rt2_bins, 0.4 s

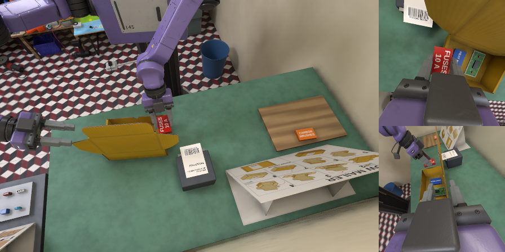R 593 -209 231, -1 90 -43, 100 1 0, 39. L 514 56 123, 40 6 -92, 15 -99 0, 44. Camera 873 140 779, -46 1 -89, 6 100 -2

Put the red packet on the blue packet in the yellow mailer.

0 128 128 128 128 128 128 149 138 85 117 128 129 105 148
